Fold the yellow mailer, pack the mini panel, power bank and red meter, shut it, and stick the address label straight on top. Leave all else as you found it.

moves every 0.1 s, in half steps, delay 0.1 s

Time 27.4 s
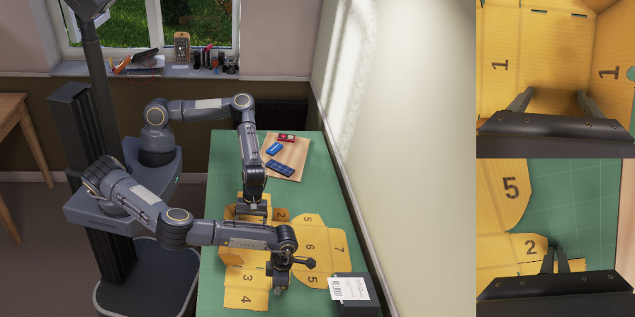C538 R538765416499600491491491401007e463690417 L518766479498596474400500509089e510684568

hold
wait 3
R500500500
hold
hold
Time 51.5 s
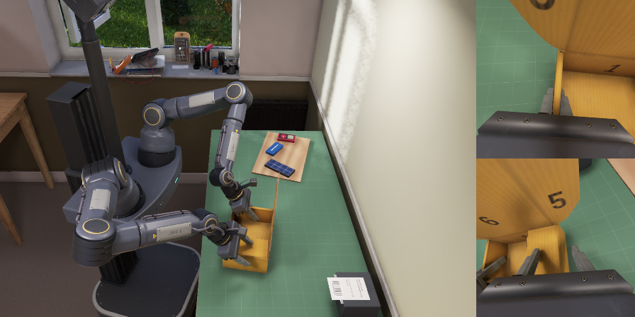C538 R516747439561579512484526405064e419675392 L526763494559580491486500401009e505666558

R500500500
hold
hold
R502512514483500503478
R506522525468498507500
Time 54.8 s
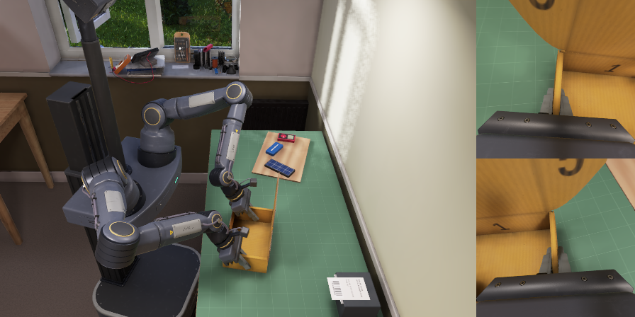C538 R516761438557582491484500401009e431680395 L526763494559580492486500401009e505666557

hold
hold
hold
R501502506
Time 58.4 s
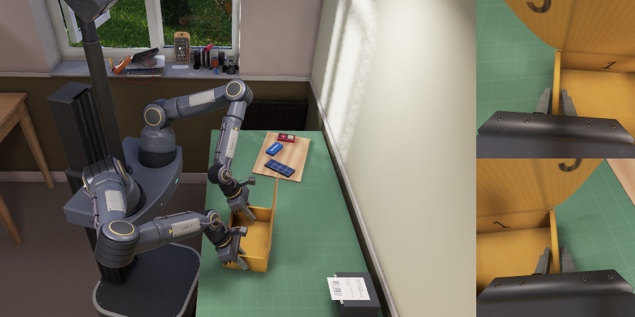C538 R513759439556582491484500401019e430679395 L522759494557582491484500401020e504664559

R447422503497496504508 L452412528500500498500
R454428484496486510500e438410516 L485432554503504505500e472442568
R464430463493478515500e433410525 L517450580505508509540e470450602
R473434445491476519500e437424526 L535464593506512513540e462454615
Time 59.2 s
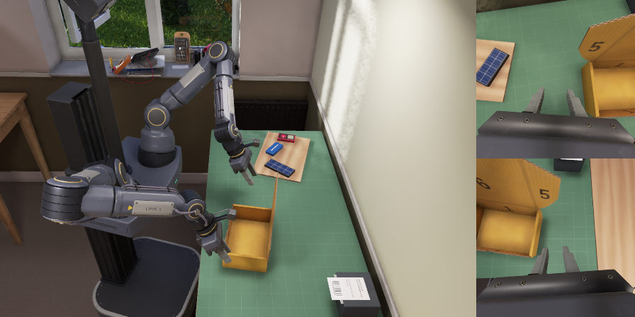C538 R498729422542590495510490401027e405648402 L523737523546588490473503404051e488641590

R481450436491476517500 L536500600507514516540
R489470459494486511500 L533502601507514516537
L533502603507514516500e469510560
R498500502 L533502601507514516500e478520557
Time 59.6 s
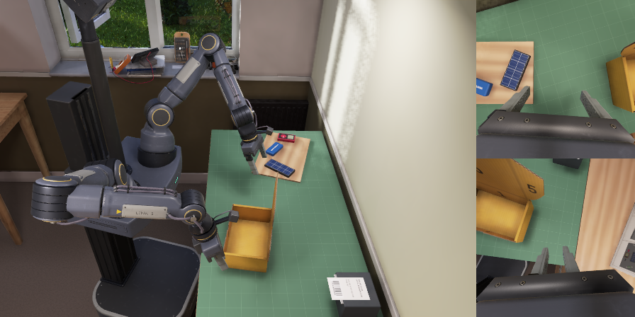C538 R495721411534594495525486404027e400647402 L531737545533594490463504407109e479638605

L533502601507514516500e483524550
L532502599507514516500e489526543
L533502601507512516500e494528537
L534502599507512516500e500532533
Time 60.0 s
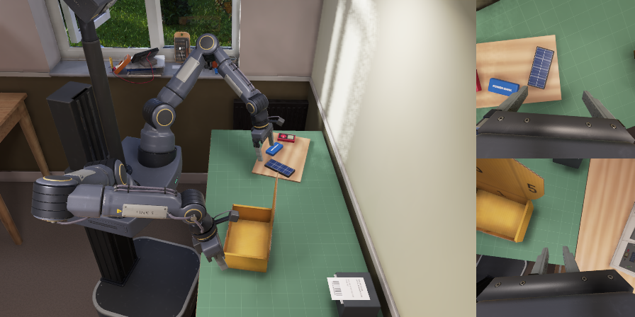C538 R495721411534594495524486404027e400647402 L537737564522597492455503411110e474643616

L534502599507514516500e505534527
L533502601507514516500e508536524
L533506601507514516500e515538517
L528526586506512513500e522544512
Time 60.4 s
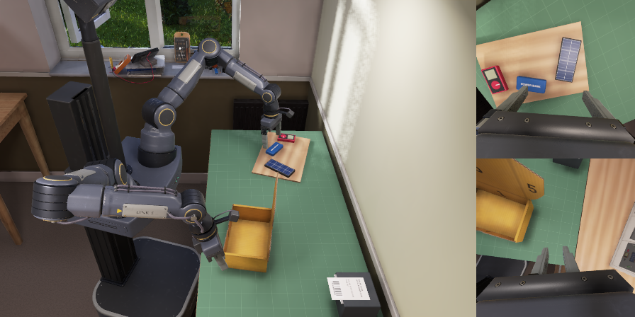C538 R495721411534594495524486404027e400647402 L545738586510599495446501416110e475650623

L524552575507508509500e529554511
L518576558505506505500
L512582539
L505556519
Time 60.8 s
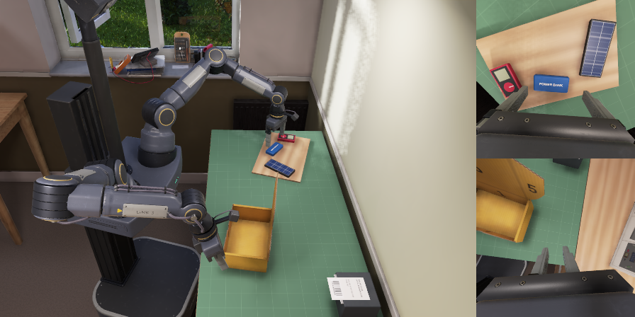C538 R495721411534594495524486404027e400647402 L551751604501600498440499420110e480661626

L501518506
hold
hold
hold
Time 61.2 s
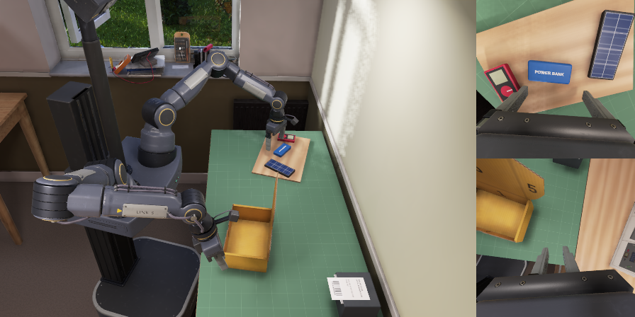C538 R495721411534594495524486404027e400647402 L551756605502600499440500420110e481665626

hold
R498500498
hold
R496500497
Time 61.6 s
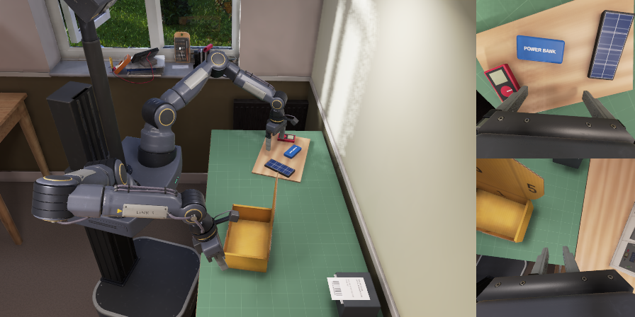C538 R495721411534594495524486404027e400647402 L552756605502600499440500420110e481665626

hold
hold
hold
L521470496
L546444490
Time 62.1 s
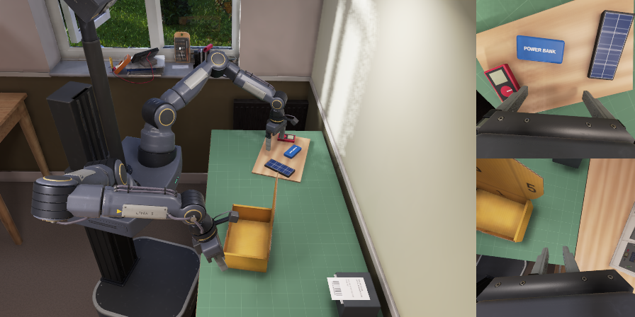C538 R495721411534594495524486404027e400647402 L551756605502600499440500420110e481665626

L557432486500502500500
L557442486
L555480485500502500500e541532464
L553522489
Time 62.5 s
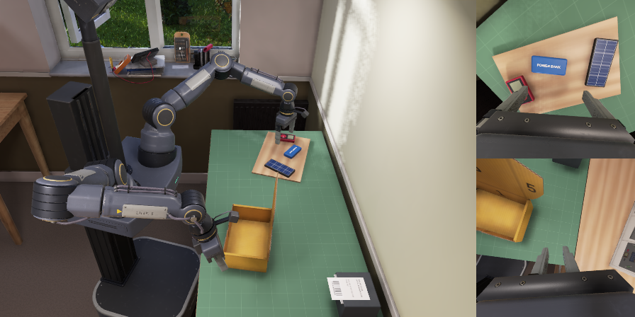C538 R495721411534594495524486404027e400647402 L561745603502600498439500420110e488665620

L542558491500502500500
L532568493
L515546496
L504516501
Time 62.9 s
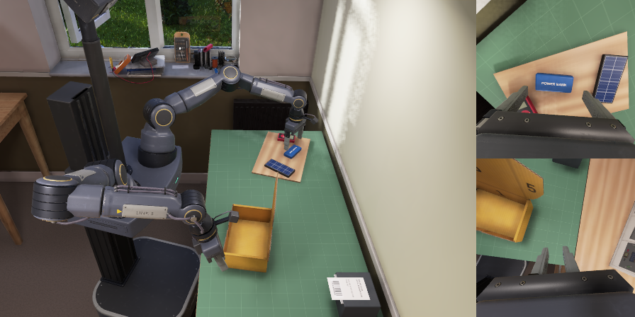C538 R495721411534594495524486404027e400648402 L573753601501600498438499421110e496677613

hold
hold
hold
hold
L496496499
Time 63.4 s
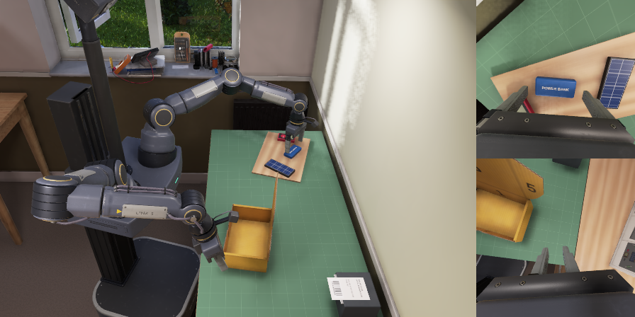C538 R495721411534594495524486404027e400648402 L573755601501600498438500421110e497678612

hold
L498496502
hold
hold
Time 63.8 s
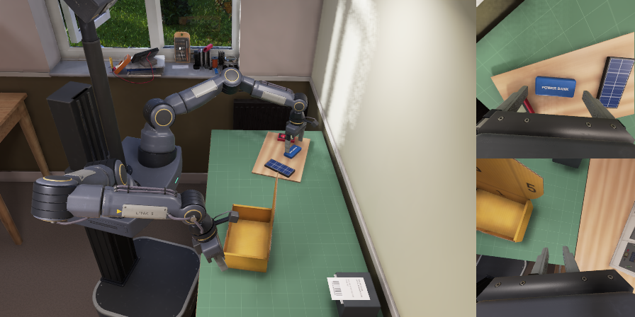C538 R495721411534594495524486404027e400648402 L573755601501600498438500421110e497678612

hold
L498524502
L497546504
L497546504
L497532504
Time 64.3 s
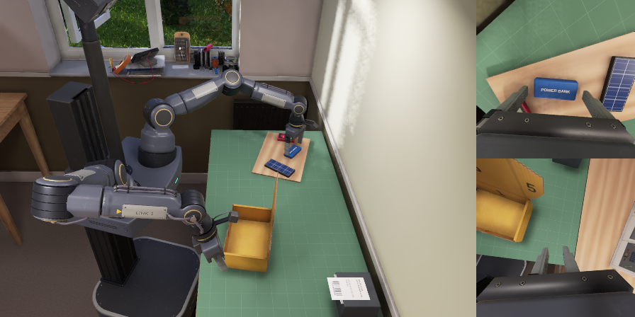C538 R495721411534594495524486404027e400648402 L573760601501600498438500421110e497680612

L496518501
hold
L498498500
L500498500500500498470
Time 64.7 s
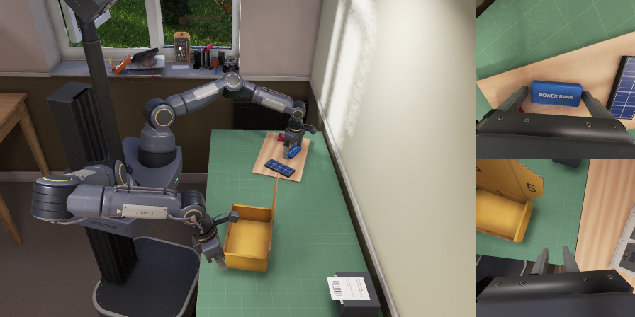C538 R495721411534594495524486404027e400648402 L573765601501600498438500421110e498683612

L498498500
hold
hold
hold
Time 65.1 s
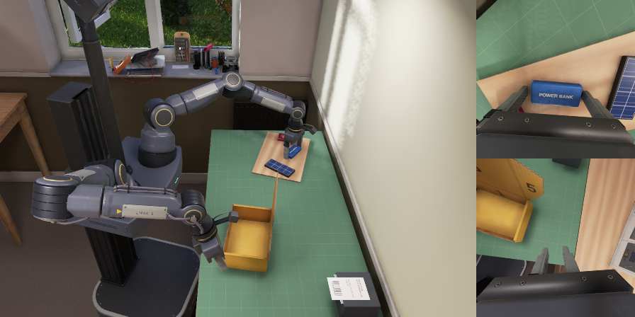C538 R495721411534594495524486404027e400648402 L573765601502600499438500421109e497682613

hold
hold
hold
L498452500e497484504
L498406500
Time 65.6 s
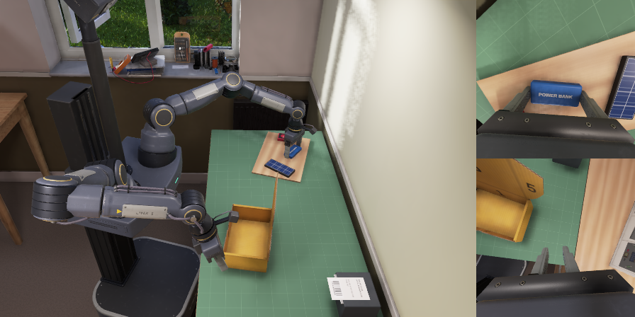C538 R495721411534594495524486404027e400648402 L573764601502600499438500421094e498682613

L495382495500498500500
L487392482500494502500
L471420458500490500500
L453446433500488500500
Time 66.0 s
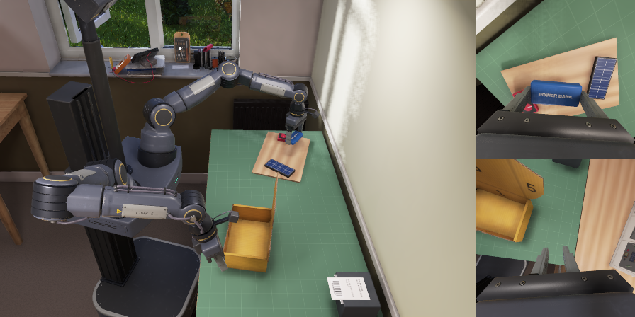C538 R495721411534594495524486404027e400647402 L572741599502600499441500419094e495671613

L439470416500486500500e475452506
R498498500 L436490410500486500500
L436500410500486502500
L436498410498486502500
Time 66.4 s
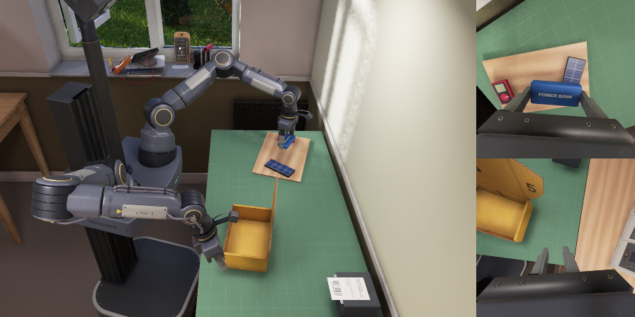C538 R495721411534594495524486404027e400647402 L561736583503600499448501414094e489659614

L436496412498486500500
L434498411500486500500e498476479
L436498410500486500500
L439498408500488500500
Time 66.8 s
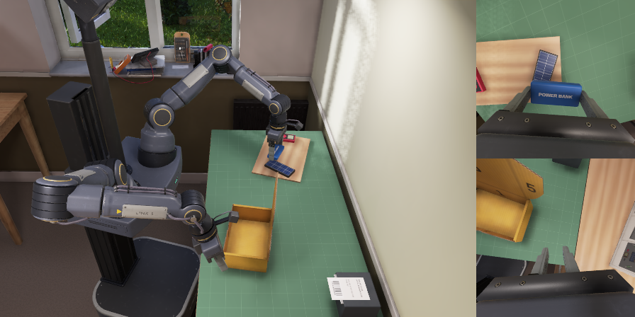C538 R495721410534594495524486404027e400647402 L545736561502600499459500409094e487652609

L439498408498486500500
L441498409498486500500e515490460
L441500407500486502500e520496453
L443502405500486502500e522498445
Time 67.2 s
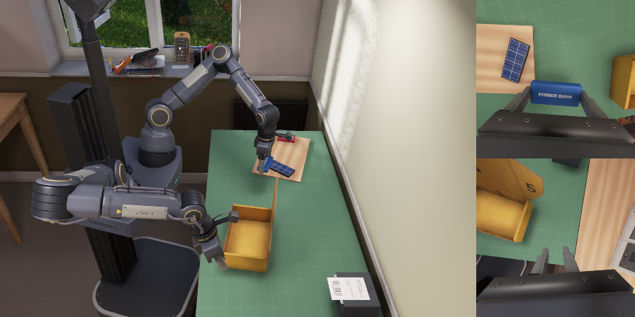C538 R495721410534594495524486404027e400647402 L533736540503600499468500405094e489648601

L448500404500486500500e521498439
L452500404500486500500e522502433
L459500399498486500500e525508427
L469502397498488500500
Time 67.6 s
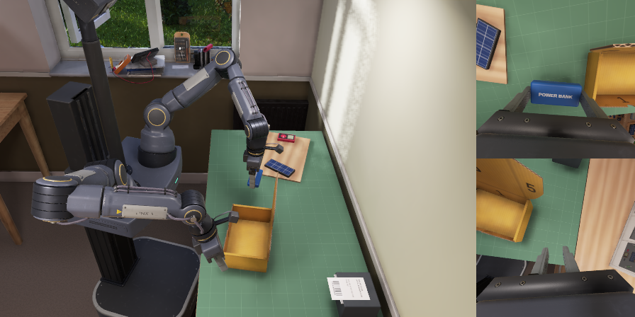C538 R495721410534594495524486404027e400648402 L522737519502600500479501402094e494647588

L478502395500492500500
L484502396500496500500
L488504394e516530409
L494508393e512538407
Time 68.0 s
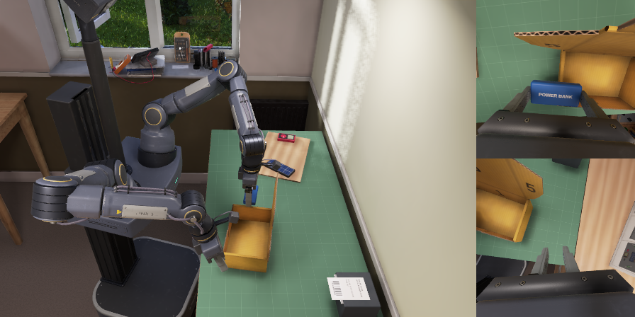C538 R495721410534594495524486404027e400647402 L518738498502600500484501401094e499650569

L515516403e509548410
L532524418
L527518450
hold
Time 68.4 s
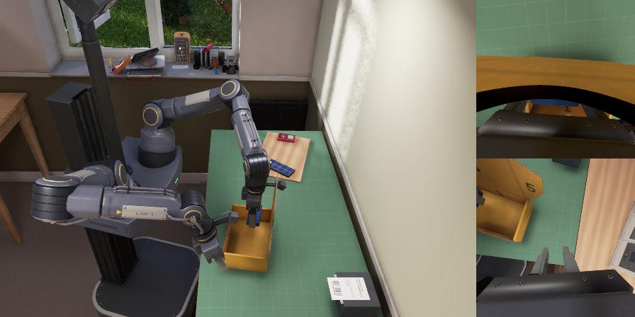C538 R495721410534594495524486404027e400648402 L522742475501600500484501401094e501660549

hold
L499498506
hold
hold
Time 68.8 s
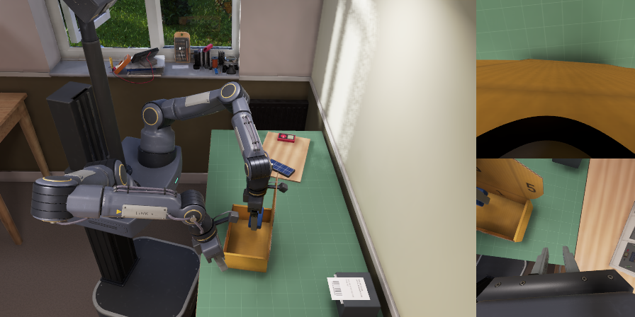C538 R495721410534594495524486404027e400647402 L522743475502600500484500401094e501662547

L499498504
L501498504
hold
hold
hold
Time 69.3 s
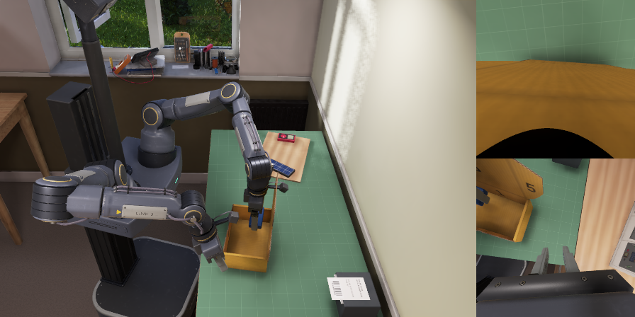C538 R495721410534594495524486404027e400647402 L523743475502600500484500401094e501662547

L497524504500498500500
L499554504500496500500
L499576504
L500578502e514548490
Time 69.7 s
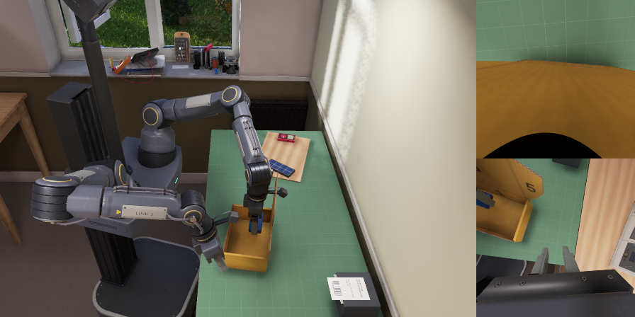C538 R495721410534594495524486404027e400647402 L523751475502600500486500401094e502664546

L499570504
L500546502
L498528502
L498518502498500500510
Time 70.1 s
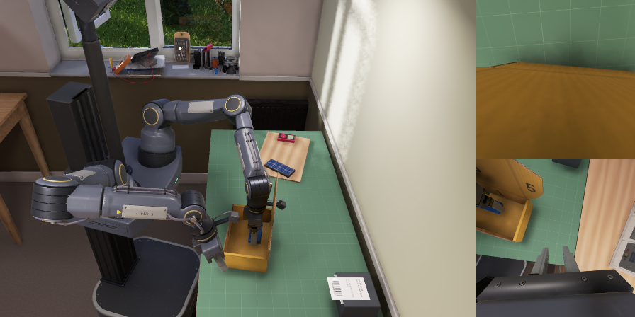C538 R495721410534594495524486404027e400647402 L523764475502600500486500401094e504673544

L500508502498500500506
hold
hold
L499500504500500500500
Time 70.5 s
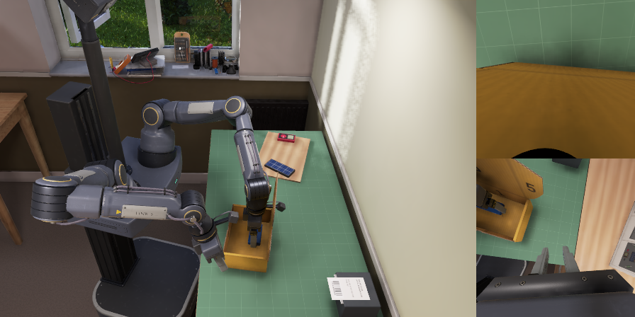C538 R495721410534594495524486404027e400647402 L523766475502600500486500401103e504674544

hold
L498496502
hold
hold
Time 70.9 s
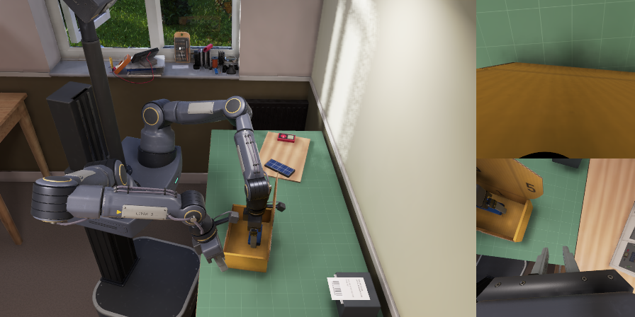C538 R495721410534594495524486404027e400647402 L523766475502600500486500401100e504674544

hold
L500454502
L499408504
L497390506e488444520
L497396516e489450527
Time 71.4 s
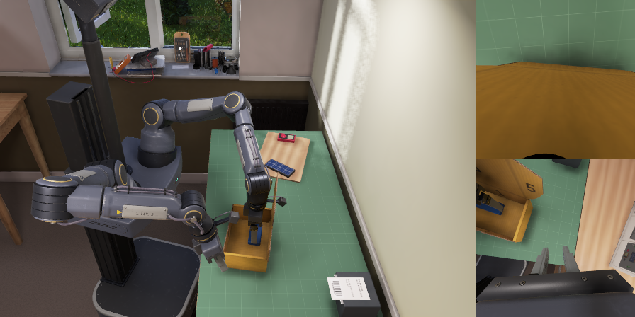C538 R495721410534594495524486404027e400647402 L523757475502600499486500401100e503668546

L498424546500502500500e493454550
L496450581500506500500e495454576
L494474603500516500500e496462593
L495486609500528500500e493472596
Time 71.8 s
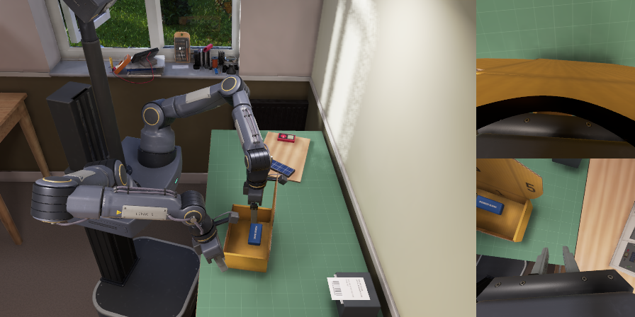C538 R495722410534594495524486404027e400647402 L523740484503600499484500401100e501657557

L495492609500534500500e490478596
L495492609502536500510e484480595
L502492606502534502500e481484588
L512494604500534502500e477490585
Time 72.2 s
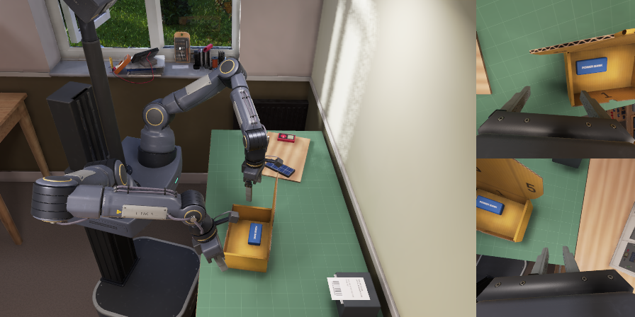C538 R495721410534594495524486404027e400647402 L522738505503600499464500407100e498651578

L536496598500534500500e483502574
L556498585500534500500e490514557
L563500584500534500500e493520550
L559500591502536500500e491520551
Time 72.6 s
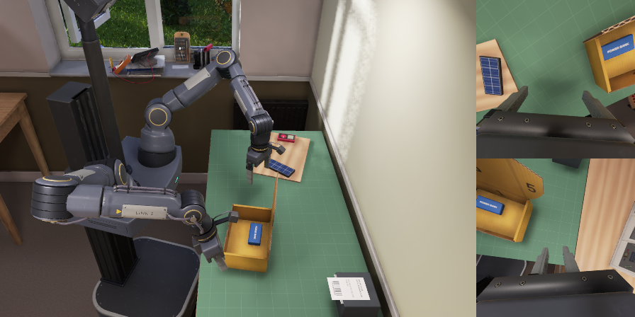C538 R495721410534594495524486404027e400647402 L527736526502600498441500419110e494651595

L546498595502536500500e485514550
L539500600500536500500e481514553
L535500602500534498500e479514551
L535500602500534498500
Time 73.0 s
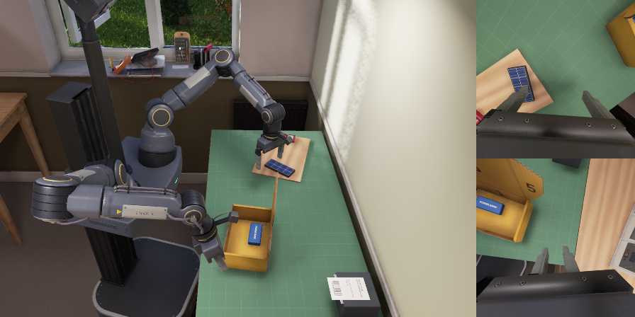C538 R495721410534594495524486404027e400647402 L539737546501600498422499437110e491654607

L536500600500536500500
L536500600500536500500
L535500602500536500500e486524536
L533500603500536500500e488528534
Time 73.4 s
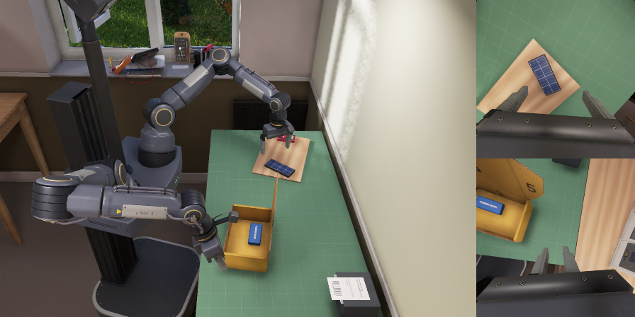C538 R495721410534594495524486404027e400647402 L548737571500600497407499463110e486657616

L535502603500534498500e493528527
L534500597500534498500e496528522
L534500597502534500500
L535500602502536500500
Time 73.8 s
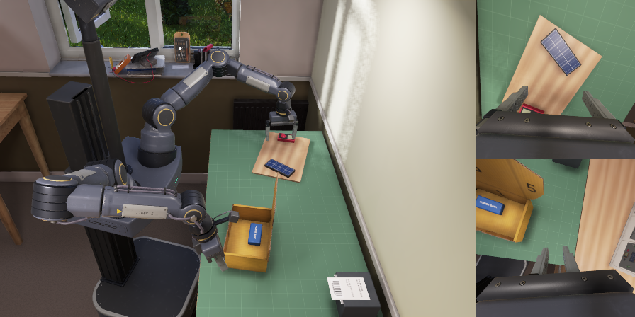C538 R495721411534594495524486404027e400648402 L556737593500600497401500488110e484663623

L535500602500536498500
L534504599500534498500
L531526591500526500500
L525550575500514500500
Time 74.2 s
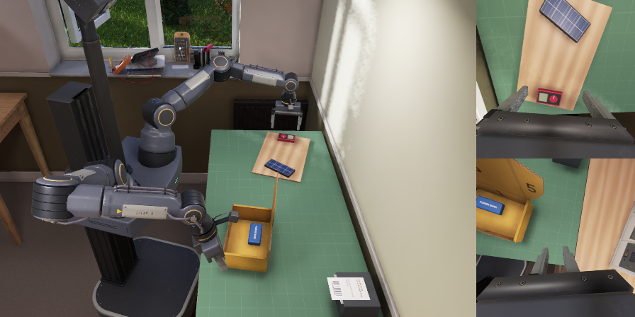C538 R495721411534594495524486404027e400647402 L563738615499600497401500515110e486670624

L520576558502506498500e523568494
L514584539
L505556519
L501518504
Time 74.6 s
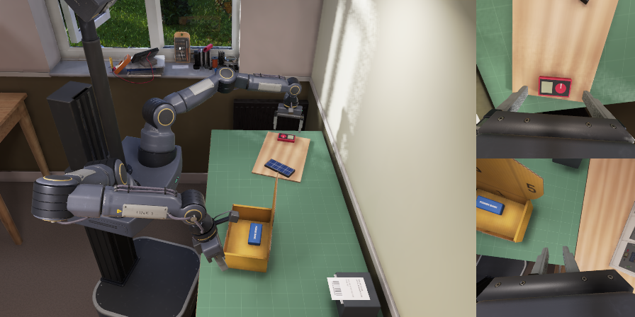C538 R495721411534594495524486404027e400647402 L568753629499600497402500521110e491683622

hold
L498498498
L498498500
hold
hold
